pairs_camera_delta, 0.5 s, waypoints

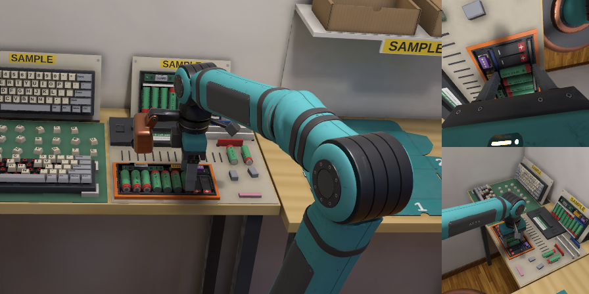R -73 61 1618, -12 85 51, 15 52 -84, 70. Camera 917, 12 -85 -51

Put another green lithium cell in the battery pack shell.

position x=+89 y=-70 z=+97 rotation rx=+0.3 ry=-0.5 rz=-0.1
